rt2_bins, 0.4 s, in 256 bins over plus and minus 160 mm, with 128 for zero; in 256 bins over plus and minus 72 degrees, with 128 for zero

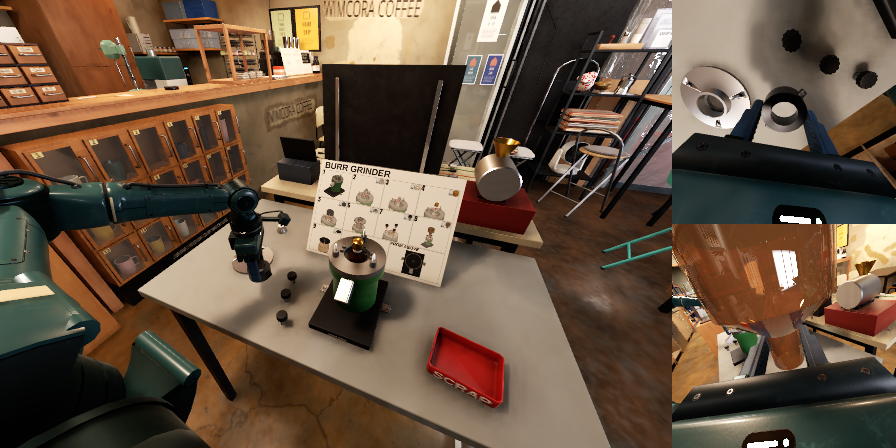R 553 -301 276, 41 91 1, 91 -41 0, 42. L 403 437 81, 0 1 -100, -80 -60 0, 57. Base. Head 29 35. Camera 107 43 530, 72 39 -57, 48 -88 0

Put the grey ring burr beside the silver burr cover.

0 128 128 128 128 128 128 181 127 129 98 128 128 128 144 128 128 128 128 128
